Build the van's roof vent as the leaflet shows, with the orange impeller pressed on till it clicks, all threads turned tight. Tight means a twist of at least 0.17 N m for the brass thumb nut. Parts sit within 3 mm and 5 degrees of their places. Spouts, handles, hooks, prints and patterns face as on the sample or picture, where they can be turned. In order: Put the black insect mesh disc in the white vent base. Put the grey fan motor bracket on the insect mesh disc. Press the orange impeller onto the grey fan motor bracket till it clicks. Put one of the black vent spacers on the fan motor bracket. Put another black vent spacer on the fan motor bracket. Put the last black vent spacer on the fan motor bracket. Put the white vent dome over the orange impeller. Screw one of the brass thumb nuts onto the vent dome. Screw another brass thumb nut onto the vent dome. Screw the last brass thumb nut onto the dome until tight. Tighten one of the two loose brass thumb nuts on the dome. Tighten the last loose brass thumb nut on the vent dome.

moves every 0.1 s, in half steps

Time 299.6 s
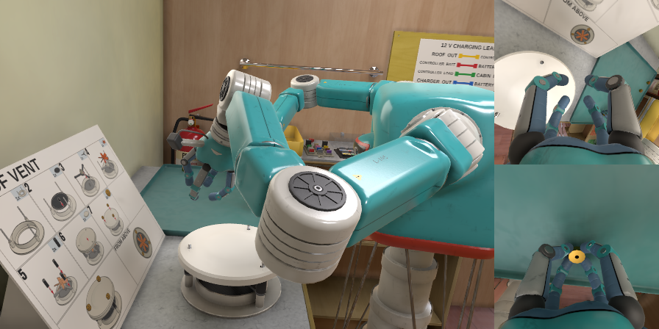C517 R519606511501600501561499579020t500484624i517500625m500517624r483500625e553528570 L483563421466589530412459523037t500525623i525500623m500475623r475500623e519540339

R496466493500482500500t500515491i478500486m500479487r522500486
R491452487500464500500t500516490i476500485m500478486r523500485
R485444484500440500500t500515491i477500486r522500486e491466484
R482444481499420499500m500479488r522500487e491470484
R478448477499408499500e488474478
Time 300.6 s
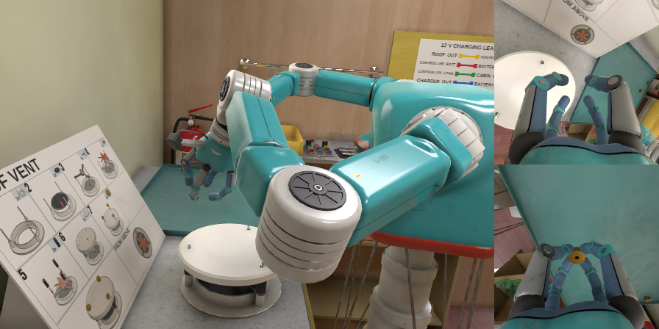C517 R509584500501600501439500579017t500485623i516500623m500516623r485500623e547518559 L483563421466589530412459523037t500525623i525500623m500475623r475500623e519540339

R468472462497400500500
R465478462499400501500
R465482462499402501500
R463486460499402501500
R462492459499406501500
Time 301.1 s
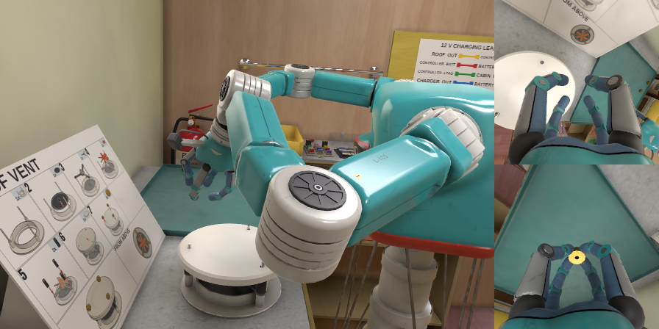C517 R499579490501600500400501500017t500485623i516500623m500516623r485500623e542519547 L483563421466589530412459523037t500525623i525500623m500475623r475500623e519540339

R463500458500414500500
R465506459500432500500
R469508463500454500500
R481504479499476501500
hold
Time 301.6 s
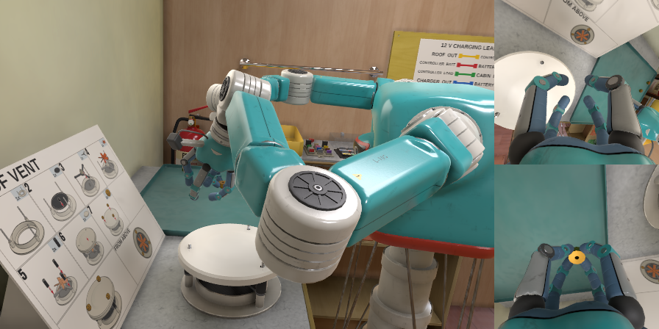C517 R490580481501600501413502450017t500485623i516500623m500516623r485500623e539522533 L483563421466589530412459523037t500525623i525500623m500475623r475500623e519540339

hold
hold
hold
B499500506
B499500515
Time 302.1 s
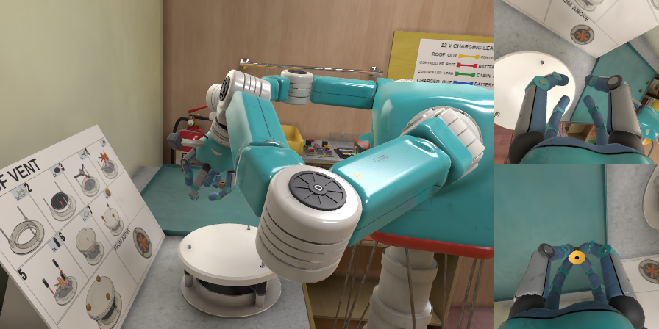C517 R490580481501600500414501448017t500485623i516500623m500516623r485500623e539522533 L483563420466589529412459523037t500525623i525500623m500475623r475500623e520540339

B498500528
R503496497 L504496496 B497501539
B496502549
R500498497 B495504557
B494505565
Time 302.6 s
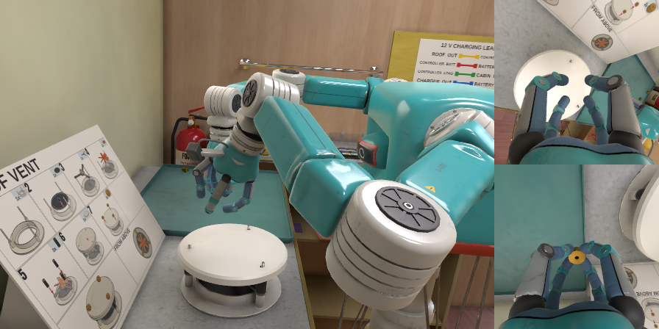C517 R490580467501600500421501438017t500485623i516500623m500516623r485500623e531522523 L491562406463589525410459512037t500525623i525500623m500475623r475500623e539540329

R501498499501498499500 L501498499 B494507573
B493509580
R500498497500500500500 L500498497 B493512583
B493514587
B493516586
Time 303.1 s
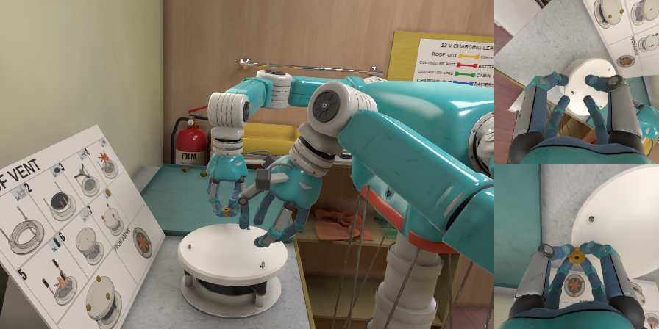C517 R495580435501600501443501418017t500485623i516500623m500516623r485500623e519522502 L513562377457589513410459486037t500525623i525500623m500475623r475500623e579539317

B493519582
B494522582
B495524579
B496526570
B498528565
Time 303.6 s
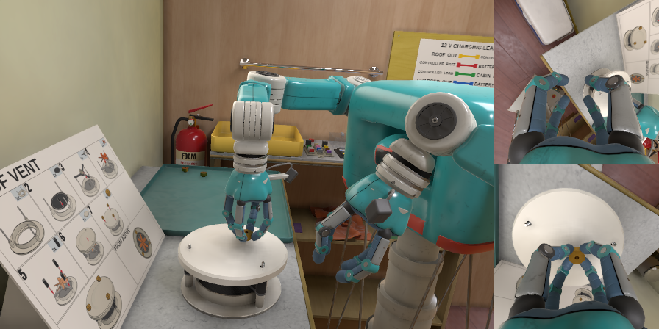C517 R505580413500600501461501408017t500485623i516500623m500516623r485500623e513522482 L535563360455589504415459467037t500525623i525500623m500475623r475500623e615540316

B500530558
R501498499 B502532539
B503534520
R498496504 L497498503 B504535505
R500496503
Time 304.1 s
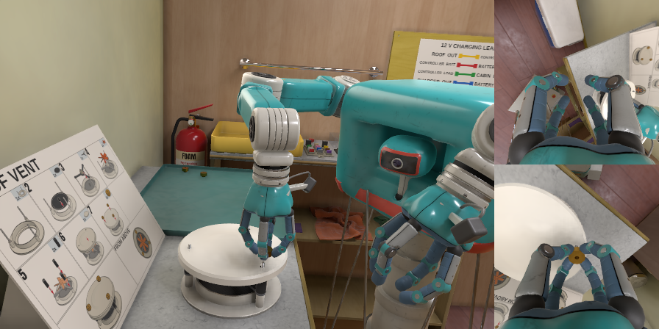C517 R513580398500600501476501403017t500485623i516500623m500516623r485500623e511522469 L551563350455589497421459454037t500525623i525500623m500475623r475500623e634540319

hold
hold
L501496501
hold
hold
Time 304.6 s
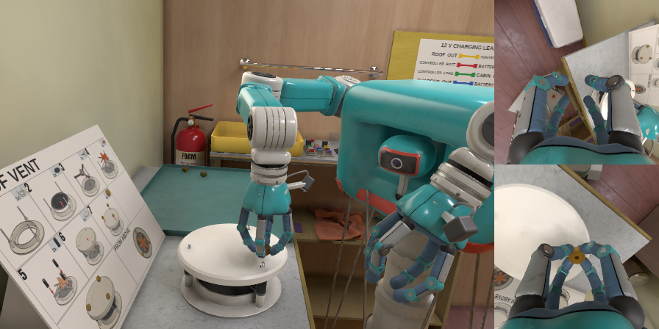C517 R512580399500600501475501403017t500485623i516500623m500516623r485500623e511522470 L549563351455589498421459455037t500525623i525500623m500475623r475500623e632540319

hold
R501500499500492500500i477500485m501479488 B500500500
R503502497500484500500
R507504496499476501500
R499508499499474501500
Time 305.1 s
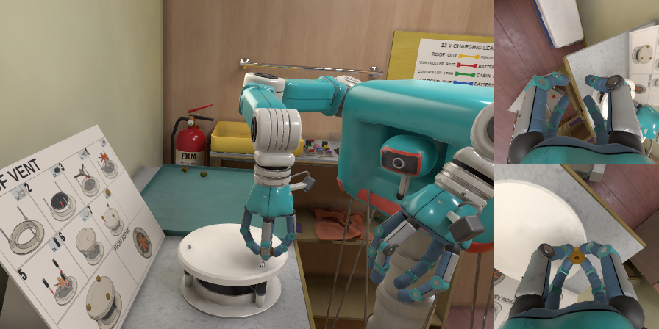C517 R513581398500600501486501401017t500485623i515500623m500516623r485500623e512522470 L551562351455589497421459455037t500525623i525500623m500475623r475500623e633540319

R497512500499478499500 L496498501
R501510501499486499500
R504506499500494500500
R504506499 L504498502
R503506497500498500500 L501500499
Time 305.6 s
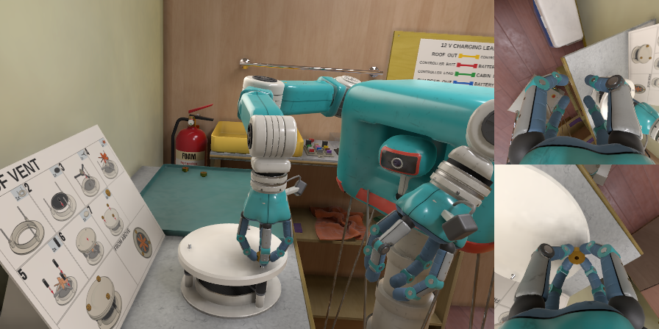C517 R512584398500600501497501400017t500485623i515500623m500516623r485500623e512524470 L549562351455589498421459455037t500525623i525500623m500475623r475500623e632540319

L501498499
hold
hold
R500500500500516500500
R500502500500536500500
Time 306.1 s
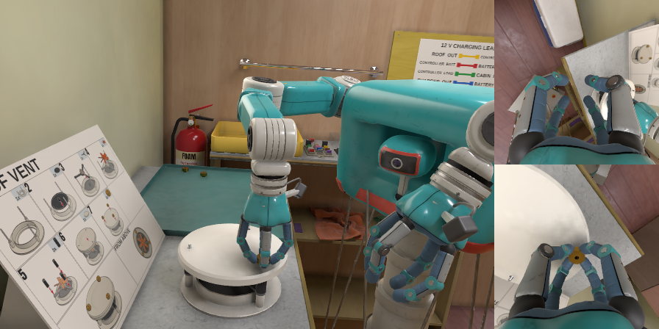C517 R512584398500600501493501400017t500485623i515500623m500516622r485500623e511525469 L549563351455589498421459455037t500525623i525500623m500475623r475500623e632540319

R500502500500566500500
R500502500501592499500
R500502500501604499500
R500502500500608500500
R500502500500608500500
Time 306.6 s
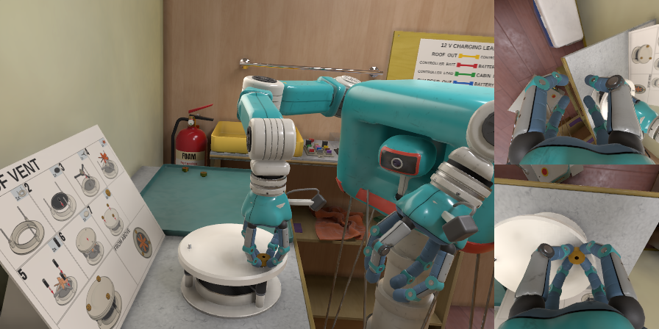C517 R512585398501600500424500435017t500485623i515500623m500515622r485500623e511524470 L549563351455589498421459455037t500525623i525500623m500475623r475500623e632540319

R500502500500608500500
R500502500500608500500
R500502500500610500500
R500502500500610500500
R500502500500608500500
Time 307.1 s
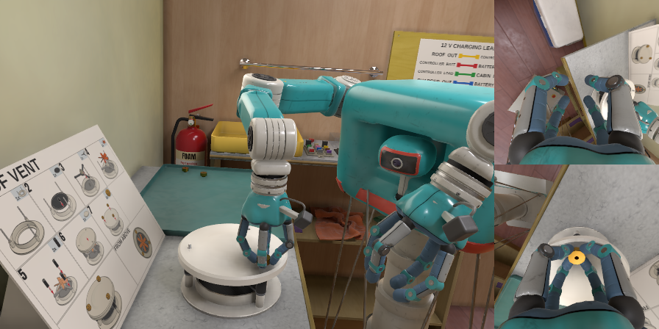C517 R512585398500600498404500527017t500485623i515500623m500516622r485500623e511523470 L549563351455589498421459455037t500525623i525500623m500475623r475500623e632540319

R500502500500608500500
R500502500500608500500
R500502500500608500500
R499502501500608500500
R499502501500608500500
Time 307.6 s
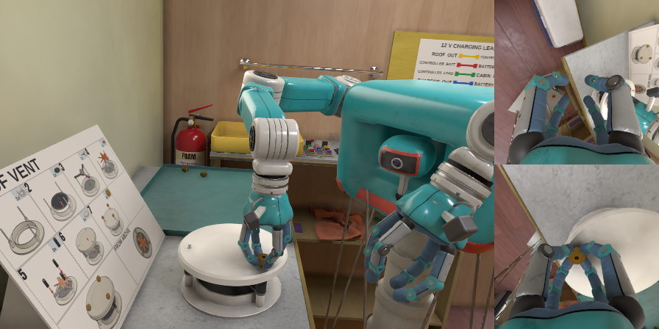C517 R512585398499600498469501595017t500485623i515500623m500516622r485500623e511521470 L549563351455589498421459455037t500525623i525500623m500475623r475500623e632540319

R499502501500608500500
R499502501500608500500
R499502501501610499500
R499502501501610499500i477499487m501479489r522499488
R499502501501608501500
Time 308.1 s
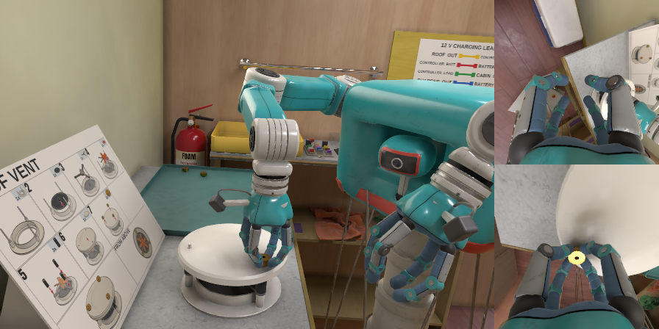C517 R512585398499600499562501579017t500485623i515500623m500516622r485500623e512520469 L549563351455589498421459455037t500525623i525500623m500475623r475500623e632540319

R500502503501608501500
R500504503501608501500i477499486m501479488r522499487
R500504503500608500500
R500504503500608500500
R500504503501608499500
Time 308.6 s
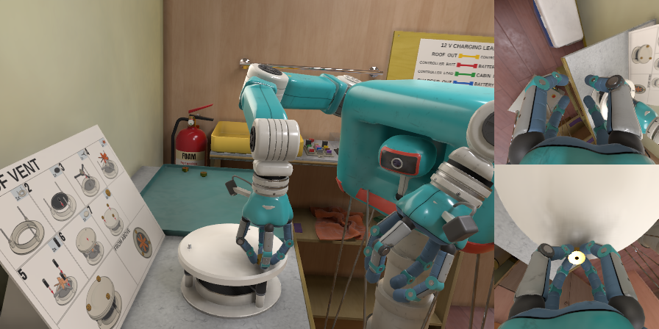C517 R512585398498600500600502493017t500485622i515500623m500516623r485500623e512518469 L549563351455589498421459455037t500525623i525500623m500475623r475500623e632540319

R501504501503608500500
R501504501503608500500
R501504501501608499500e504490496
R501504501500608500500
R501504501501602501500
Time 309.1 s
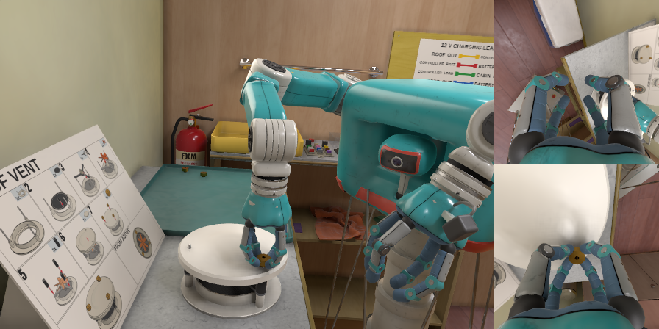C517 R512585398500600501549501413017t500485622i515500623m500516623r485500623e514516468 L549562351455589498421459455037t500525623i525500623m500475623r475500623e632539319

R501504501501566499500
hold
hold
R501504501501502501500
hold
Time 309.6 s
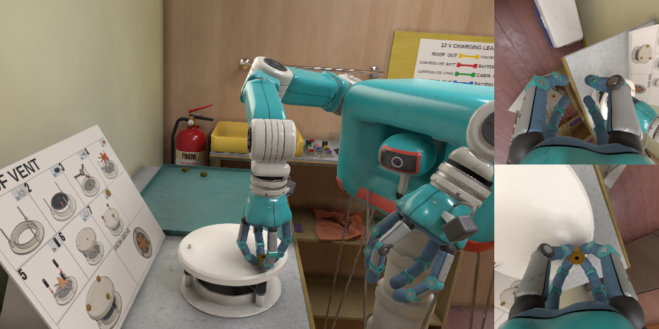C517 R512585398500600501522501402017t500485622i515500623m500516623r485500623e514515468 L549563351455589498421459455037t500525623i525500623m500475623r475500623e632539319

hold
R501504501500496500500t500511494i482499490m501484491r517499491
R501504501500494500500t500504498i494500497m500494497r506500497
R501504501501498499500t500499500i501500500m500501500r499500500
R501502501501504499500t500498500i502500500m500502500r498500500
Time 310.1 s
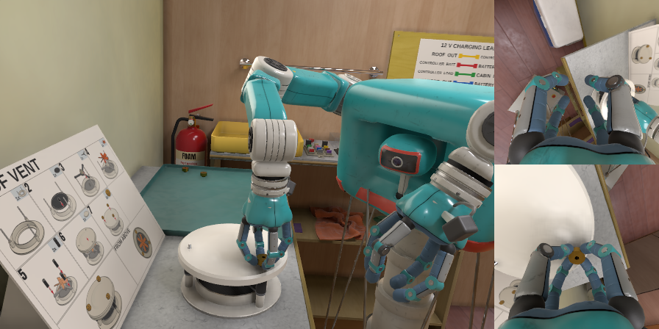C517 R512585398500600501524501403019t500484623i517500623m500517623r484500623e514515467 L549563351455589498421459455037t500525623i525500623m500475623r475500623e632539319

R501494504t500497500i503500500m500503500r497500500
R499484514t500496500i504500500m500504500r496500500
R494472535499498501500t500493500i507500500m500508500r492500500e483458529
R488468560497496503500m500506499e480426552
R480474590493492507500r495500500e479400577
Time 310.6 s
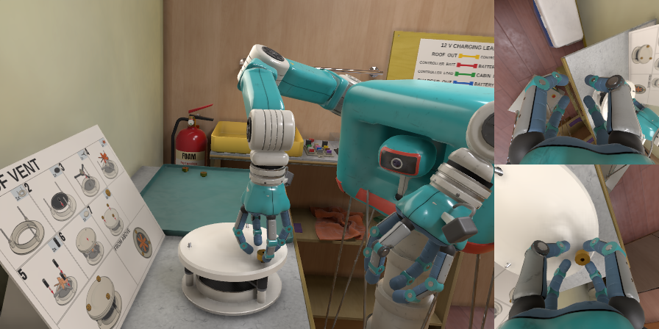C517 R511581404499600500524500403041t500477623i523500623m500531624r477500623e511507473 L549563351455589498421459455037t500525623i525500623m500475623r475500623e632540319

R474484614487484512500e481394597
R471490625481472520500m500493498e486400611
R471494628479464525500m500492498e499410610
R475496624486460521500m500493499e500434603
R475500621498458515500m500497500e496462599
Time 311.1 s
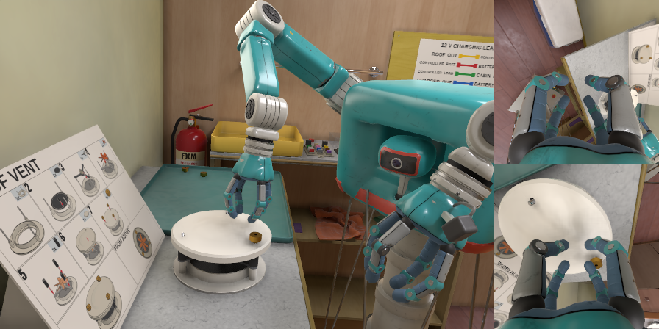C517 R503579435484597483549493413037t500475623i525500623m500526622r475500623e509483501 L549562351455589498421459455037t500525623i525500623m500475623r475500623e632540319

R471502619507458513500m500499501e493480599
R470502618511458512500e490502607
R470502615514458512500e482528625
R469504616514458512500e488546634
R466504616515460510500e504542628
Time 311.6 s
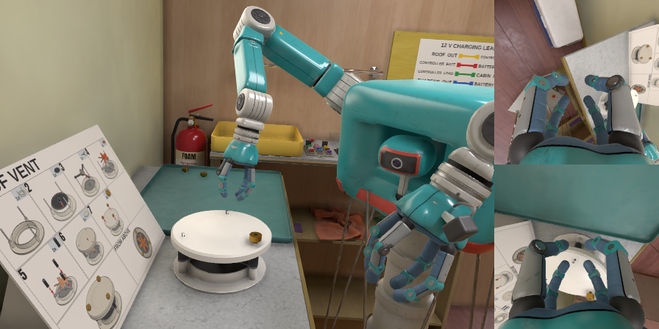C517 R495580467480597485578507438036t500475623i525500623m500525623r475500623e506485532 L549563351455589498421459455037t500525623i525500623m500475623r475500623e632540319

R467504615518460511500e515542619
R469504613518460511500e527540617
R469506616517458509500e540542611
R469506616518458508500e550538604
R469506616520458506500e554540591
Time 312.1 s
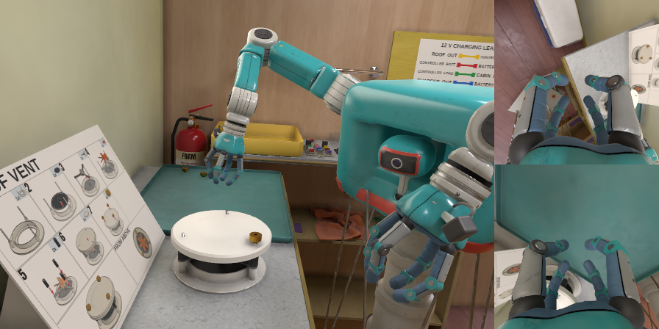C517 R487583498476597492594521473036t500475623i525500623m500525623r475500623e515496564 L549563351455589498421459455037t500525623i525500623m500475623r475500623e632540319

R467506615521460505500
R466508616520460504500
R466510616520458501500
R467510615520458501500
R466510613520458501500
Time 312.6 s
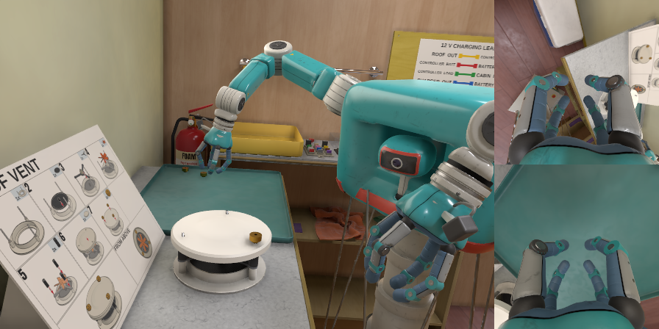C517 R478586529476597501596524514036t500475623i525500623m500525623r475500623e530504582 L549563351455589498421459455037t500525623i525500623m500475623r475500623e632540319

R466512613521458499500
R466512613523458501500
R467512612525460507500
R469514608531462515500
R470514604534466523500
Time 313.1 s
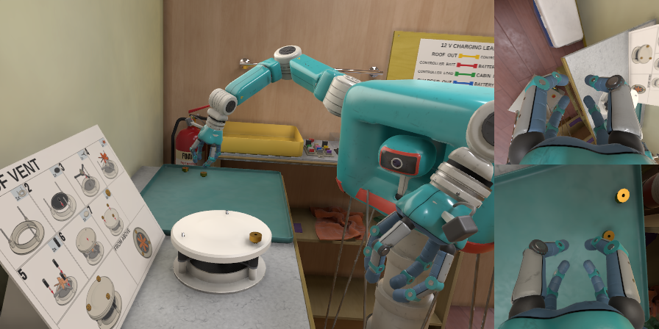C517 R469590560469594513583520552036t500475623i525500623m500525623r475500623e540506588 L549563351455589498421459455037t500525623i525500623m500475623r475500623e632540319

R469516602529474522500
R469518602522482518500
R472516591512492510500
R479512571504498504500
R487506542
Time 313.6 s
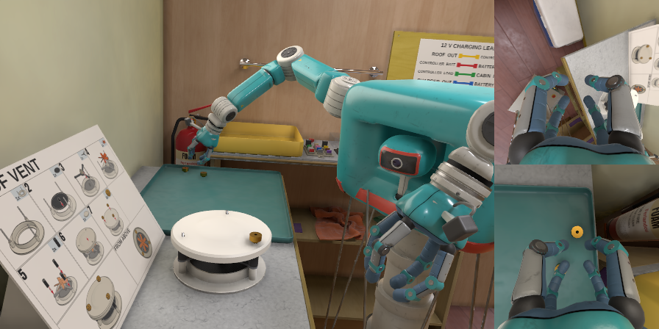C517 R461594585455586523572520566036t500475623i525500623m500525623r475500623e542507589 L549563351455589498421459455037t500525623i525500623m500475623r475500623e632540319

hold
hold
hold
hold
R496500501497500494500
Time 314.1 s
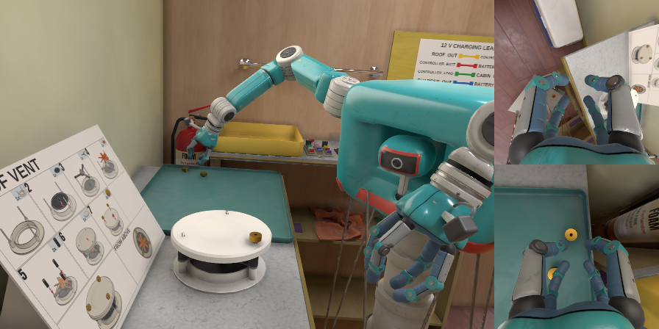C517 R461595587455586523572520566036t500475623i525500623m500525623r475500623e542507589 L549563351455589498421459455037t500525623i525500623m500475623r475500623e632540319

R489504502495500486500
R479510503488500473500
R472514505482500462500
R467520506478500458500e416518453
R469526502476500457500e412538446
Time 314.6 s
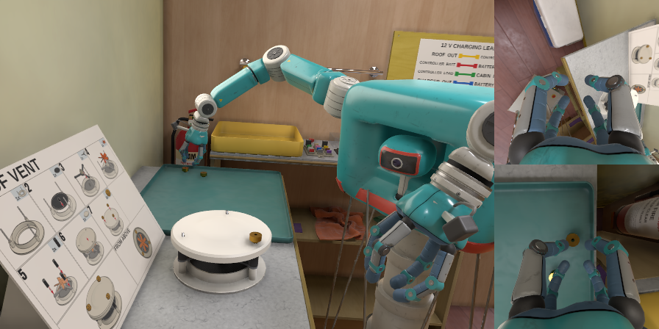C517 R456597588475596514575511565036t500475623i525500623m500525623r475500623e528508581 L549562351455589498421459455037t500525623i525500623m500475623r475500623e632540319

R477532499480500464500e421550447
R485530498484500474500
R492524500491500487500
R497518500496500496500
R501508501
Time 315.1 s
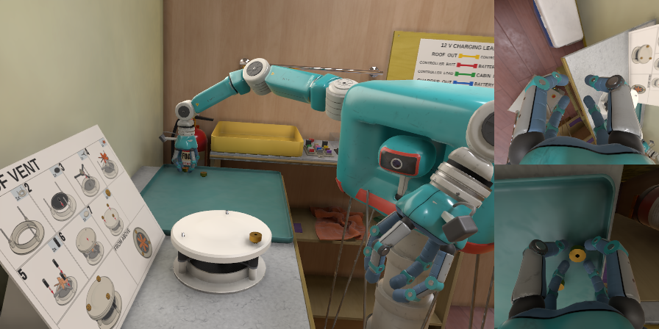C517 R451606587499600500577501564036t500475623i525500623m500525623r475500623e514519572 L549563351455589498421459455037t500525623i525500623m500475623r475500623e632540319

R501500501500500500500
hold
hold
R499496501t500503500i496500500m500495500r504500500
Rt500504500i495500500
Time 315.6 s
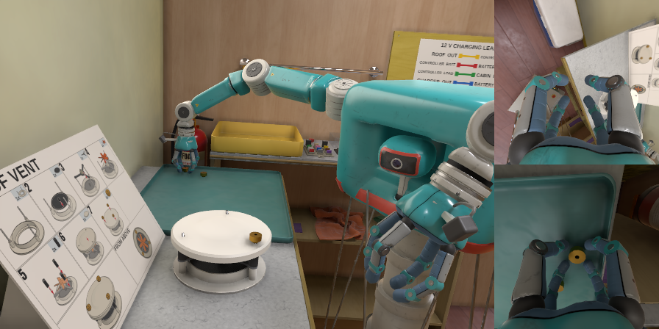C517 R451606587499600500577501564036t500476623i525500623m500525623r475500623e514519572 L549563351455589498421459455037t500525623i525500623m500475623r475500623e632540319

R499496501m500495500r504500500
Rt500504500i495500500m500494500r505500500
Rt500504500i495500500m500494500
Rt500504501i495500500m500494500r505500500
Rt500504500i495500500m500494499r505500500
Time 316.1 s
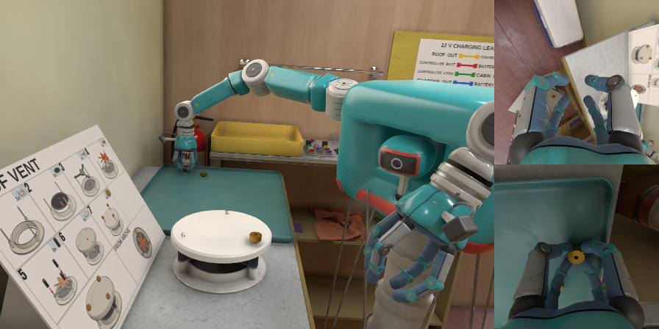C517 R451606588499600500577501564021t500482623i518500623m500517624r481500623e514520572 L549563351455589498421459455037t500525623i525500623m500475623r475500623e632540319

R501496499t500499500i499500500m500499499r505500500
R503492497t500502499i497500499m500496498r502500499
R503484492t500508496i489500494m500488494r509500495
R505468470500498500500t500515493i480500489m500480489r517500490
R508454447500494500500t500517491i476500486m500476486r522500487
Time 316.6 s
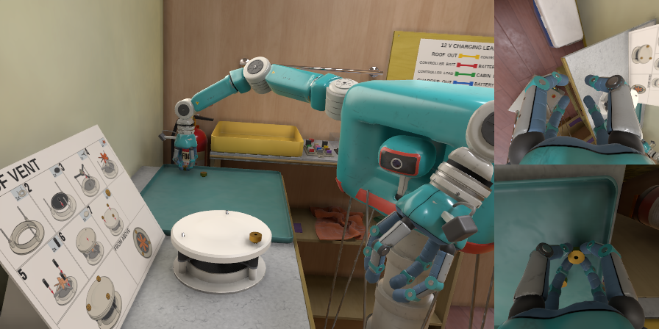C517 R451603585499600500576501565018t500483623i516500623m500515623r484500623e515517573 L549563351455589498421459455037t500525623i525500623m500475623r475500623e632540319

R513448423500482500500r521500488
R518448404500466500500i478500487
R518452393500448500500
R517458389500434500500
R519464388500428500500
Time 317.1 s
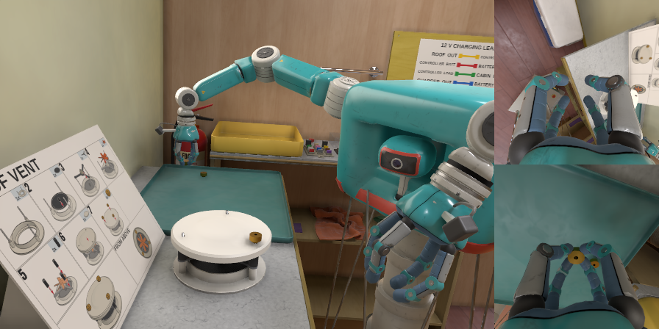C517 R455591559499600500548501588017t500484623i515500623m500515623r484500622e520508575 L549563351455589498421459455037t500525623i525500623m500475623r475500623e632540319

R520468386500426500500e489480483
R520472386500426500500
R519474385500426500500
R521478385500426500500
R521480385500426500500
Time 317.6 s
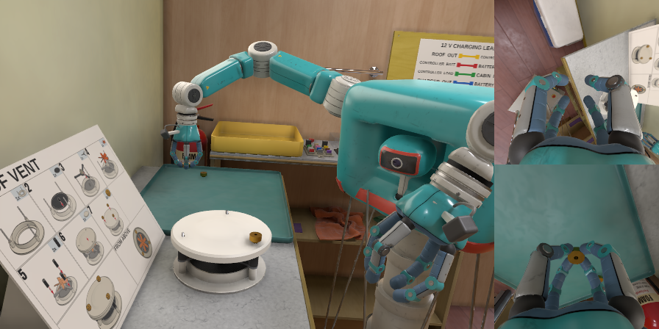C517 R460584528499600500481500598017t500484623i515500623m500515623r484500622e515504568 L549563351455589498421459455037t500525623i525500623m500475623r475500623e632540319

R521482385499426499500
R519482385499426499500e463492442
R519484385499426499500e463488433
R521486385500426500500
R521488385500426500500
